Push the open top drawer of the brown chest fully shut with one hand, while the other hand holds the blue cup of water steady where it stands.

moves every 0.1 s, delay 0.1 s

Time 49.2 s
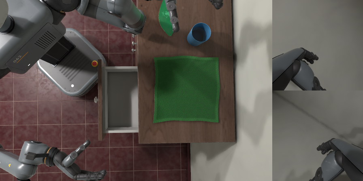C588 R473693196591489541541502409096t517487622i529606624m506607625r482607621e345746202 L543639301549488414417524449096t517513622i529394624m506393625r482393621e504742329

hold
Le503500513
Le507498534
Le508495549
Le505492553
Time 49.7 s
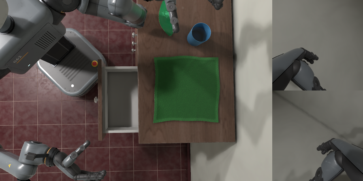C588 R473693195591489541541503409096t517487622i529606624m506607625r482607621e345746202 L543639300550488414418524449096t517513622i529394624m506393625r482393621e506741342

Le502489552
Le499486550
Le496483549
Le493480547
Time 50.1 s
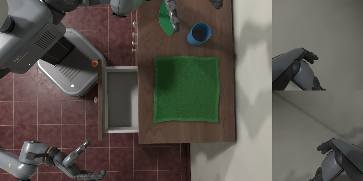C588 R473693195591489541541503409096t517487622i529606624m506607625r482607621e345746202 L543639301550488414418524449096t517513622i529394623m506393625r482393621e505735363

Le491479544
Le489477541
L500500500e486475540
L500500499e485475535
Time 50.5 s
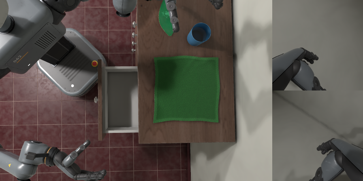C588 R473693196591489541541503409096t517487622i529606624m506607625r482607621e345746202 L543639301550487414418524449096t517513622i529394623m506393625r482393621e500725381

L499500499e489483523
hold
hold
hold
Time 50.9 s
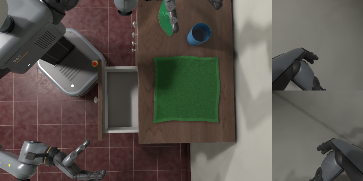C588 R473693195591489541541503409096t517487622i529606624m506607625r482607621e345746202 L543639301549487414417524449096t517513622i529394623m506393625r482393621e497720387

L503509504502499502500
L505519509505499505500
L508530513507498508500
L511538516509497509500e489521508
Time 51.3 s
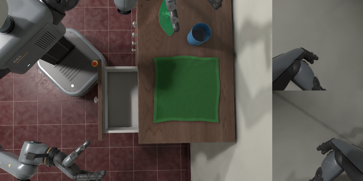C588 R473693195591489541541503409096t517487622i529606624m506607625r482607621e345746202 L545647304551496414417522449096t517513622i529394623m506393625r482393621e496725388

L513543518510496510500e486521510
L512543518510496511500e486520509
L512542518510497511500e486518508
L512543517510497511500e485516509
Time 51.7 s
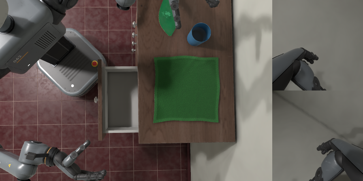C588 R473693196591489541541502409096t517487622i529606624m506607625r482607621e345746202 L550666312555516418416516447096t517513622i529394623m506393625r482393621e489735392

L513543517510496511500e486514509
L513542518510496510500e485512509
L513543517510497510500e485510509
L513543517510497511500
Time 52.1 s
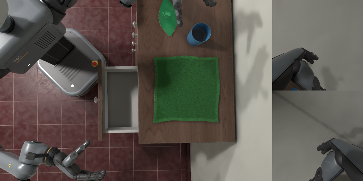C588 R473693195591489541541503409096t517487622i529606624m506607625r482607621e345746202 L555685320555536424417510445096t517513622i529394623m506393625r482393621e482740395

L513543517510496511500
L513542518510496511500
L513543517510496511500e488501509
L513543517510497511500
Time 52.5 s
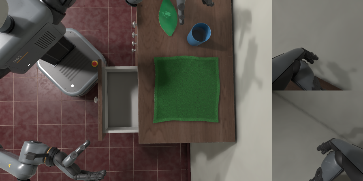C588 R473693195591489541541503409096t517487622i529606624m506607625r482607621e345746202 L560705328551555434419504442096t517513622i529394623m506393625r482393621e477743398

L514542517511497510500
L513541517510497510500
L511534513508497508500
L507525509506497506500e497496505
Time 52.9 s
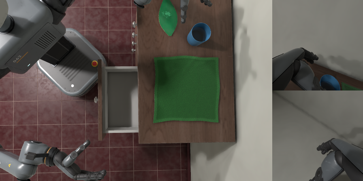C588 R473693196591489541541503409096t517487622i529606624m506607625r482607621e345746202 L565722335544570444421501439096t517513622i529394623m506393625r482393621e474743401

L503513505
L501503502501500501500
hold
hold
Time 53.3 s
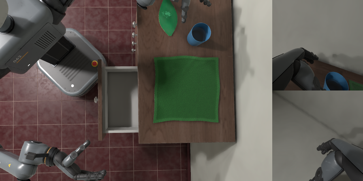C588 R473693195591489541541503409096t517487622i529606624m506607625r482607621e345746202 L566726337543573447422500438096t517513622i529394623m506393625r482393621e473742401

L502506496
L504513492
L507521487
L509526483
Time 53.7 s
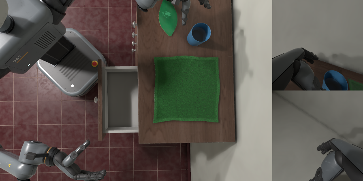C588 R473693196591489541541503409096t517487622i529606624m506607625r482607621e345746202 L568731334542573447422500438096t517513622i529394623m506393625r482393621e474743401

L512527481e506500496
L513524482e508498495
L511520485
L509517487
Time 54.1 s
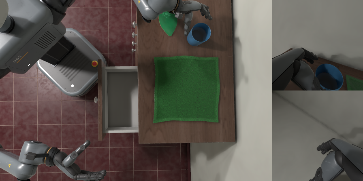C588 R473693195591489541541503409096t517487622i529606624m506607625r482607621e345746202 L573742326543573447422500438096t517513622i529394623m506393625r482393621e477743398

L508514490
L507511492
L503507495
hold
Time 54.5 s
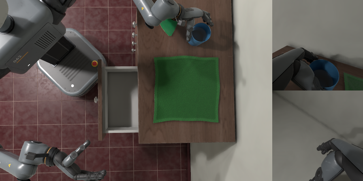C588 R473693195591489541541503409096t517487622i529606624m506607625r482607621e345746202 L576747323542573447422500438096t517513622i529394623m506393625r482393621e479744396

hold
hold
L500500500
R499501501t500502501i500498501m500497500r500497500 Lt500498501i500502501m500503500r500503500
R497510503497499501500t500504501i500496501m500495500r500495500 Lt500496501i500504501m500505500r500505500
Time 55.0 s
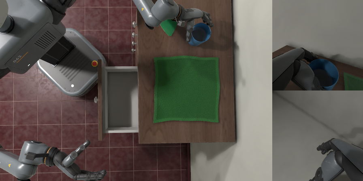C588 R473693196591489541541503409096t517488622i529606624m506606625r482606621e345746202 L576747323543573447422500438096t517512622i529394624m506394625r482394621e479744396

R493520506492499503500m500495500 Lm500505500r500505500
R488533510488498504500t500504501i499495501m500495500r500495500 Lt500496501i499505500m500505500r500505500
R484542514485497505500t500508501i499494500m500495500r500495500 Lt500492501i499506500m500505500r500505500
R483547514484497506500m500495500r500495500 Li499505500m500505500r500505500
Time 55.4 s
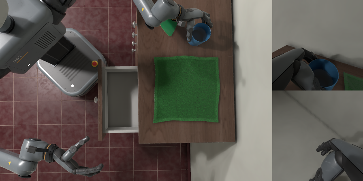C588 R468707199590501544544490411089t517494624i528599625m506600625r483599621e333743205 L576747323542573447422500438089t517506624i528402625m506400625r483401621e479744396

R484547515483496506500i500496500m500495500r500495500 Li499506500m500505500r500505500
R485547515483496506500t500503500i500495500m500495500r500495500 Lt500502500i499506500m500505500r500505500
R485547515484497506500t500503500m500495500r500495500 Li499505500m500505500r500505500
R485548516484497506500t500503500i500496500m500495500r500495500 Li499506500m500505500r500505500
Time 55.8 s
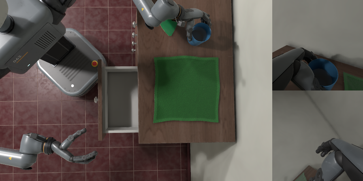C588 R461728205587519545549472418076t517500624i528592625m506593625r483593621e320729207 L576747323543573447422500438080t517504624i528408625m506407624r483407621e479744396

R485548516483496507500t500503500i500496500m500495500r500495500 Li500501500m500505500r500505500
R485547515483496507500t500503500i500495500m500495500r500495500 Lm500505500r500505500
R486547515483497506500t500503500m500495500r500495500 Lm500505500r500505500
R487547515484497506500t499503500i500496500m500495500r500495500 Lm500505500r500505500
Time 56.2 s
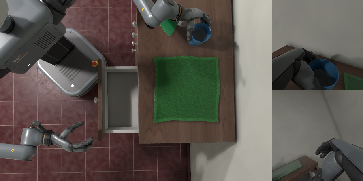C588 R454749211583538541556456429067t517504624i527587625m506587625r484587621e316727210 L576747323543573447422500438078t517506624i528409625m506412625r484413621e479744396

R487547516484497506500t499503500i500495500m500495500r500495500 Li500501500m500501500
R488548515483497506500t500503500m500495500r500495500 Lt500495501i500504500
R490548516483497506500t500503500i500495500m500495500r500495500 Lt500490502i500506501m500501500r500501500
R494548516484497507500t500503500i500495500m500495500r500495500 Lt500488502i500506501m500502500
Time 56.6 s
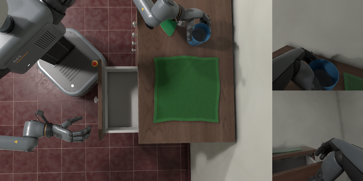C588 R449771218577554533562445444058t517507624i527582625m506581625r484581621e313733214 L576747323543573447422500438076t517504624i527411625m506413625r484416621e479744396

R498549516484497507500t500503500i500495500m500495500r500495500 Lm500503500
R508545515483497506500t500503500i500495500m500495500r500495500 Lt501492501i500507500m500504499
R517540514484497506500t500504500i500495500m500495500r500495500
R527526509488498505500t500504500i500495500m500495500r500495500
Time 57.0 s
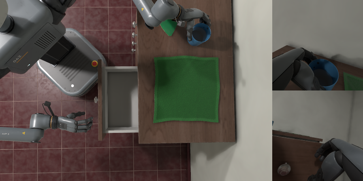C588 R451791224571567521569439462048t517510624i526576625m506575625r485575621e317747218 L576747323543573447422500438074t516503624i527411625m506414624r484417621e479744396

R533511504492499503500t500504500i499495500m500495500r500495500 Lt501492501m500503500
R533502502t500505500i499495500m500495500r500495500 L501501500
R531500501t500505500i500496501m500497501r500495500 L502501500
R538501502t500506500i500497501m500498502r500495500
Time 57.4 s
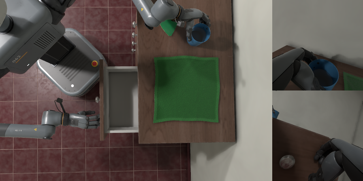C588 R463794225570570516570437466031t517516624i525564624m506563623r486568621e327756218 L575746322543573447422501438073t516503624i527411625m506414625r484417621e479744396

R546502502t500506500i500498501m500499502r500495500
R550503503t500507500i500498501m500500503r500495500
R550503503t500507500i500499501m500500503r500495500e546516494
R549502503t500507500i500499501m500500503r500495500e546513495
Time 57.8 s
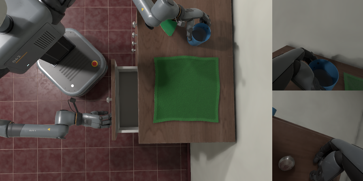C588 R480794225570570517571438466014t517523624i524555623m506552622r486562621e343764216 L576747323543573447422501438073t516503624i527411625m506414625r484417621e479744396

R549501503t500507500i500499502m500500503r500495500e546509496
R548501503t500507500i500500502m500501503r500495500e546506497
R546502503500499501500t500507500i500500502r500495500e544503497 L503502500
R539502503t500507500r500495500e538501498 L503502499
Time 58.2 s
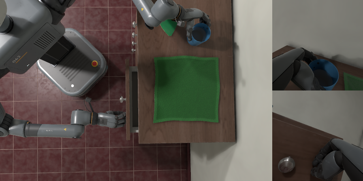C588 R498794226569570517571438467000t517532624i524548623m506545621r487555621e361767216 L576747323543573447422501438073t516503624i527411625m506414625r484417621e479744396

R532501502t500507499e531499499 Lt502492501
R521501502t500508499
Rt500508500 L502501501
Rt501506498i500503500m500506503
